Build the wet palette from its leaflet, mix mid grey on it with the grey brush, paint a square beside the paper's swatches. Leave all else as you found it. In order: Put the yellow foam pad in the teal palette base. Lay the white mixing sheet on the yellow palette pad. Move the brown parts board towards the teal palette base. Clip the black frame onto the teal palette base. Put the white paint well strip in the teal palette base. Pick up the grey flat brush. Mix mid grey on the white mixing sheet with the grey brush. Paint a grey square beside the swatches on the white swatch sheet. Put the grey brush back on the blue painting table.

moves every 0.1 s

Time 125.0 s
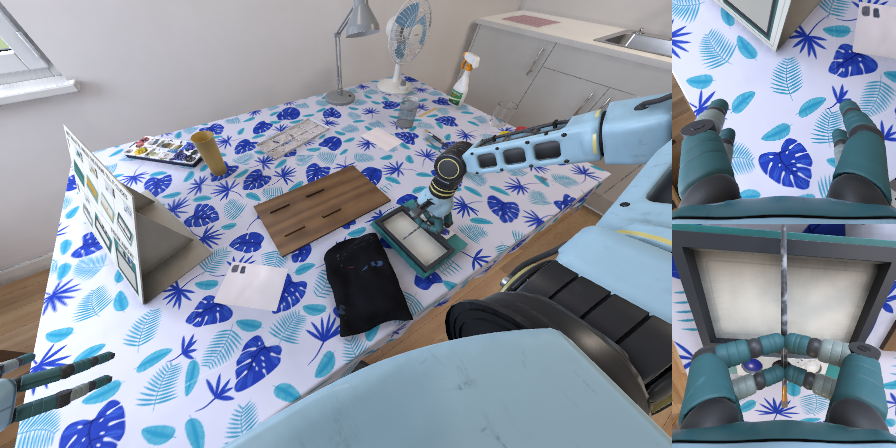C552 R565631350501600500439500579000t519493608i519507608m481507608r481493608e603528303 L389612257498587550600500503112t519566631i519434631m481434631r481566631e408498195 E474552

R491519493
R496516496500503501500
R499511498
hold
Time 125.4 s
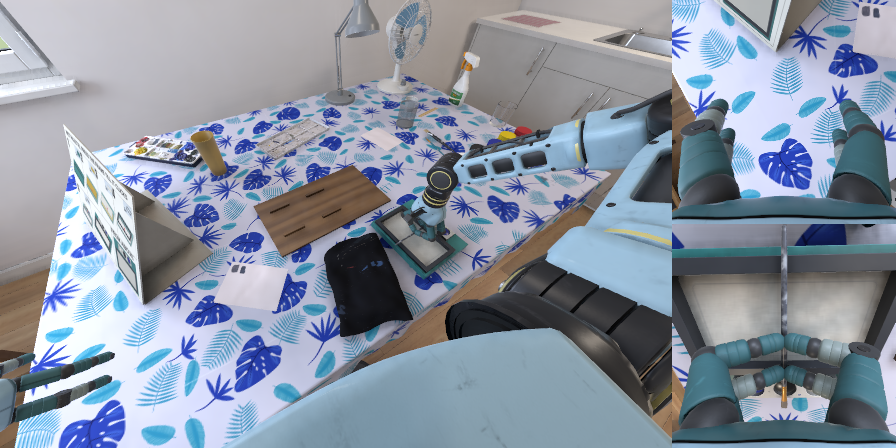C552 R563636348501600500443500582000t519493608i519507608m481507608r481493608e602531306 L389612257498587550600500503112t519566631i519434631m481434631r481566631e408498195 E474552

hold
hold
hold
Rt500501500i500499500m500499500
Rt500500501i500500499m500500501r500500501
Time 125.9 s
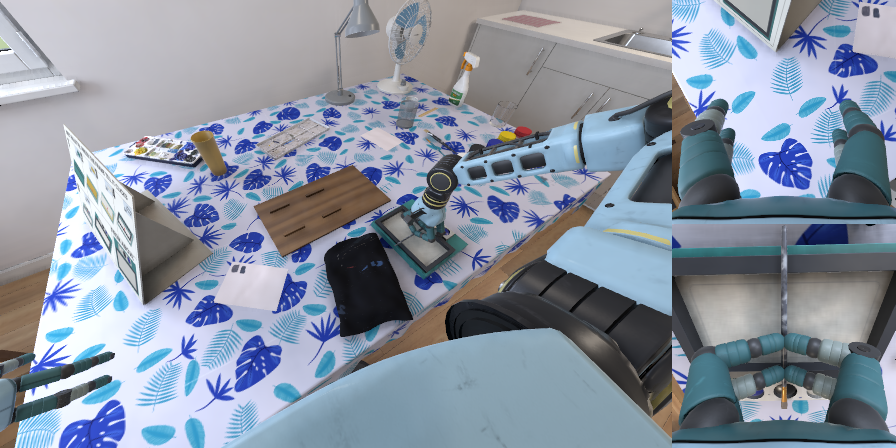C552 R563637348500600500443500582000t519493608i519507608m481507608r481493608e602532306 L389612257498587550600500503112t519566631i519434631m481434631r481566631e408498195 E474552

Rt500498500i500502500m500502500r500498500
Rt500495500i500505500m500505500r500495500
Rt500489500i500511501m500512500r500488500
Rt500489501m500510501
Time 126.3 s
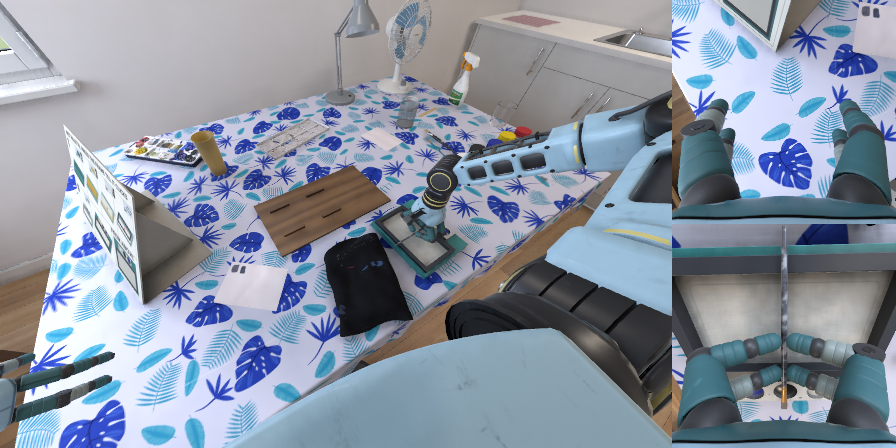C552 R563637348500600500443500582007t519488609i519512608m481512608r481489608e602532306 L389612257498587550600500503112t519566631i519434631m481434631r481566631e408498195 E474552

Rr500493501
Rt500497500r500497501
Ri500502500
hold
R499494499
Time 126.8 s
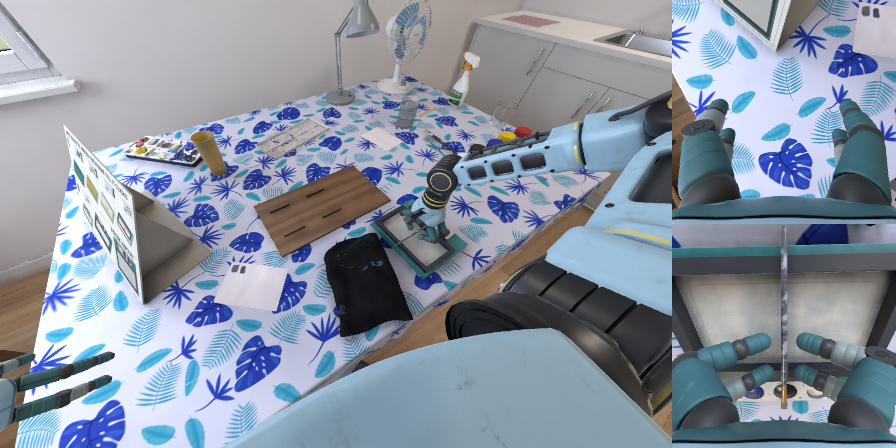C552 R563637348500600500443500582022t519481609i519519609m481518609r481482609e602532306 L389612257498587550600500503112t519566631i519434631m481434631r481566631e408498195 E474552

R498486498
R493477495
R486471490
R481471487
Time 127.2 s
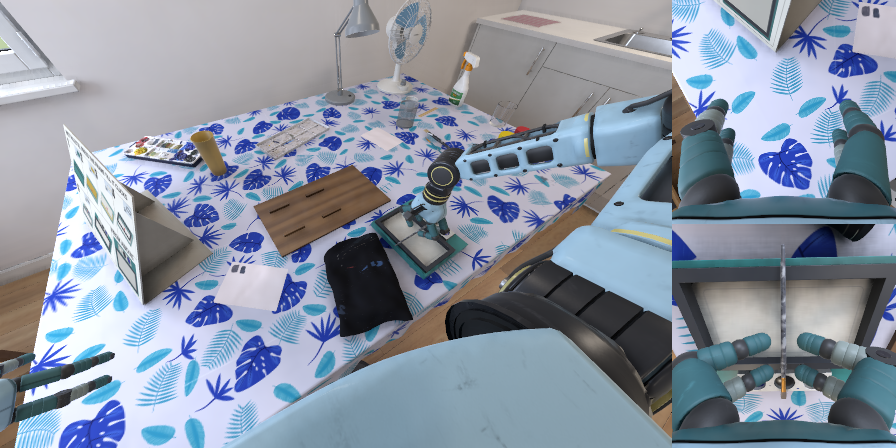C552 R561633348500600500443500582022t519481609i519519609m481518609r481482609e602528304 L389612257498587550600500503112t519566631i519434631m481434631r481566631e408498195 E474552

R482476487e495483495
R486483490e495488497
R492490494
hold
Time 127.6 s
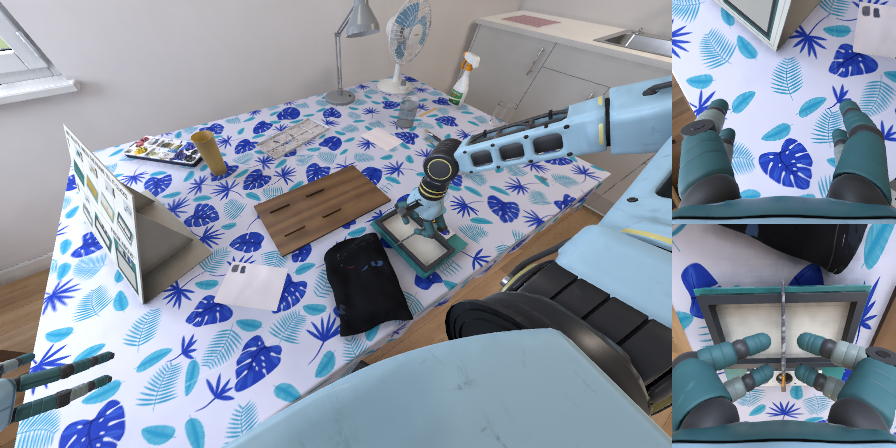C552 R556625344500600500443500582022t519481609i519519609m481518609r481482609e601523303 L389612257498587550600500503112t519566631i519434631m481434631r481566631e408498196 E474552

hold
hold
Rr500499500
Rt500494507i500505507m500506507r500494507
Rt500481518i500520519m500520519r500480519
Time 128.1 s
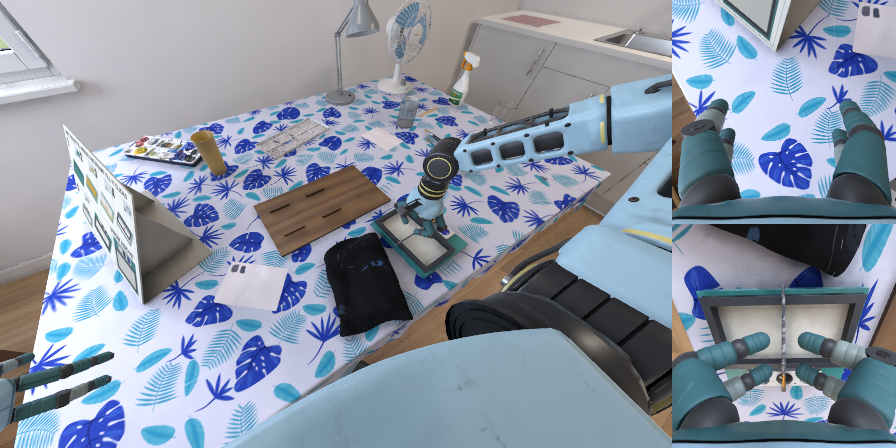C552 R555624344500600500443500582028t519478613i519522612m481521612r481479612e600523302 L389612257498587550600500503112t519566631i519434631m481434631r481566631e408498196 E474552

Rt500466521i500536522m500537522r500463522
Rt500461514i500537516m500538516r500463516
Rt500474506i500531506m500531506r500469506
Ri500517500r500483500
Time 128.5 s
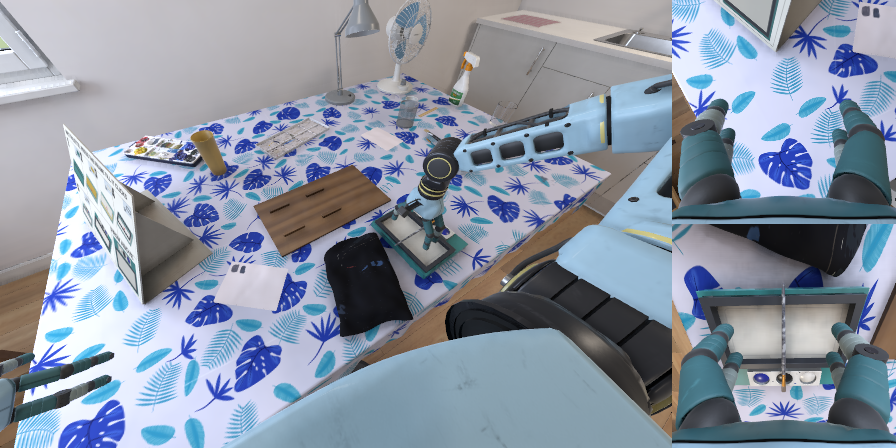C552 R555624344500600500443500582107t519438632i519561632m481561632r481439632e600523302 L389612257498587550600500503112t519566631i519434631m481434631r481566631e408498196 E474552

Rt500495500
Rt500497499
R500501499t500504500i500495500m500494500r500505500
R500509499t500511500i500488500m500488500r500511500
R500517499t500511500r500511500
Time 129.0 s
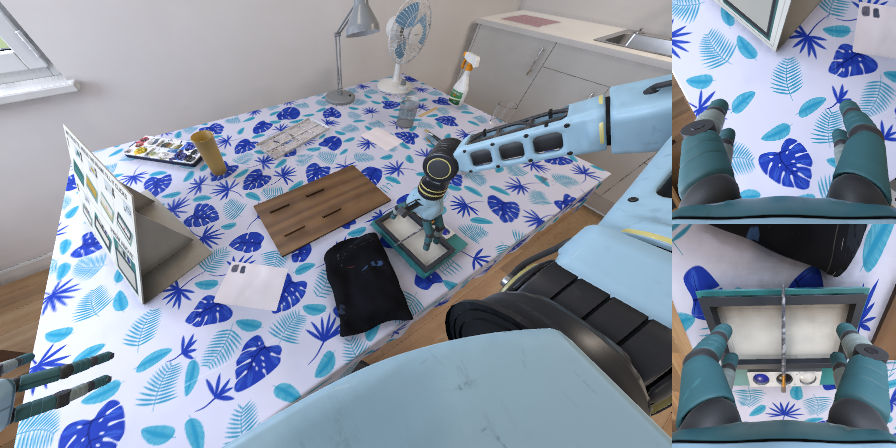C552 R555625344500600500443500582105t519440632i519561632m481561632r481439632e600523303 L389612257498587550600500503112t519566631i519434631m481434631r481566631e408498196 E474552

R500520499500501501500t500510499i500489499m500490499r500510499
R500519499t500510499i500490499m500490499r500510499
R501515499t500511500i500489500m500489500r500511500
R501512499t500512500i500488500m500488500r500512500
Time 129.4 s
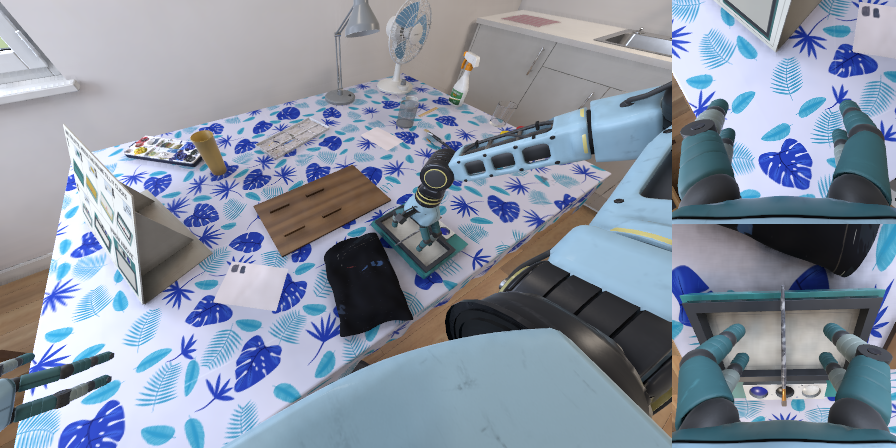C552 R555631344500600500444500583081t519452631i519549631m481550631r481450631e600527305 L389612257498587550600500503112t519566631i519434631m481434631r481566631e408498195 E474552

Rt500512500i500488500m500488500r500512500
R500504499t500511500i500488500m500488500r500511500
Rt500512500i500488500m500488500r500512500
Rt500512500i500488500m500488500r500512500
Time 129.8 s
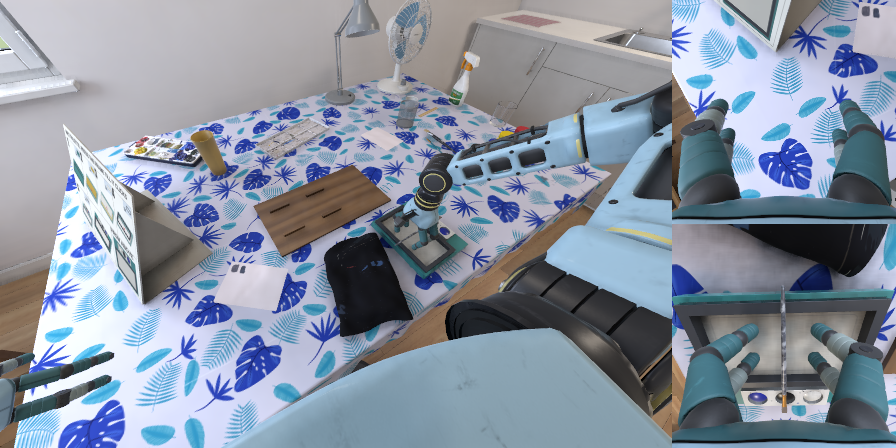C552 R555633344499600500444500583054t519466631i519536631m481536631r481463631e600528306 L389612257498587550600500503112t519566631i519434631m481434631r481566631e408498195 E474552

Rt500512500i500488500m500488500r500512500
Rt500513500i500488500m500488500r500512500
Rt500506500i500488500m500487500r500513500
Rt500506500i500495500m500494500r500506500
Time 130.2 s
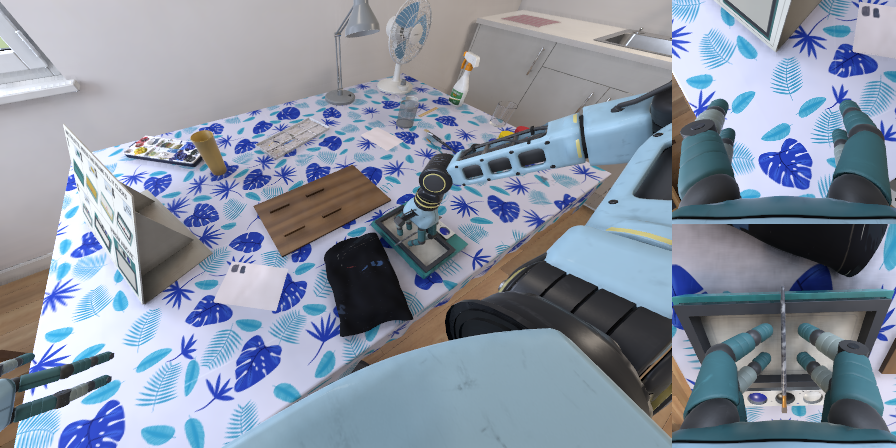C552 R555633344499600500444500583022t519482631i519521631m481521631r481479631e600528306 L389612257498587550600500503112t519566631i519434631m481434631r481566631e408498195 E474552

Ri500495500m500494500r500506500
Rt500504499i500496499m500496499r500504499
Rt500505500i500495500m500495500r500505500
Rt500505500i500495500m500495500r500506500
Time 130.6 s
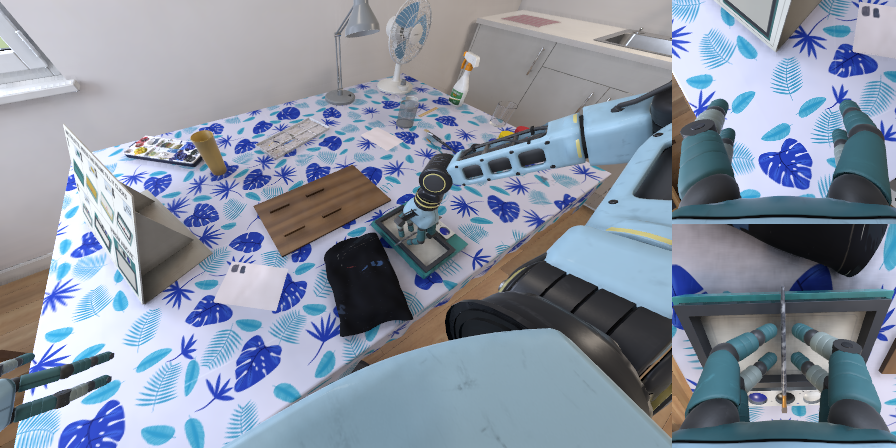C552 R555633344499600500444500583013t519486631i519515631m481515631r481485631e600528306 L389612257498587550600500503112t519566631i519434631m481434631r481566631e408498195 E474552

Rt500505500i500496500m500495500
Rt500505500i500495500m500495500r500505500
Rt500505500i500495500m500495500r500506500
Rt500505500i500495500m500495500r500506500
